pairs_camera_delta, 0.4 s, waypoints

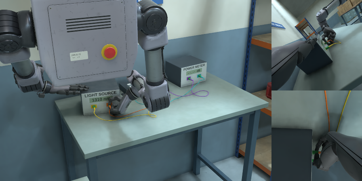R -144 81 1671, -95 1 30, 3 100 5, 0, tips 15 35 107, 22 54 109, 5 44 70, -11 40 61, -27 38 55. L -328 60 1673, 42 75 51, -84 54 -10, 30, tips 56 -104 74, 30 -144 97, 5 -154 102, -20 -145 97, -44 -122 85. Base. Camera 789, -3 -92 -40

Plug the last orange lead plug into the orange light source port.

R: position x=+2 y=+6 z=-6 rotation rx=-0.1 ry=+0.0 rz=-0.1 thumb thumb_x=+1 thumb_y=+7 thumb_z=-2 index index_x=+0 index_y=-6 index_z=-3 middle middle_x=+0 middle_y=+0 middle_z=-5 ring ring_x=+0 ring_y=+1 ring_z=-4 little little_x=+0 little_y=+1 little_z=-3 | L: position x=-2 y=+21 z=+0 rotation rx=-3.0 ry=-2.3 rz=+4.3 grip=-15 thumb thumb_x=-1 thumb_y=+0 thumb_z=+0 index index_x=-4 index_y=+19 index_z=+16 middle middle_x=-1 middle_y=+21 middle_z=+17 ring ring_x=+2 ring_y=+5 ring_z=+5 little little_x=+0 little_y=+0 little_z=+0 | base forward=+0 left=+0 turn_left=+0.0
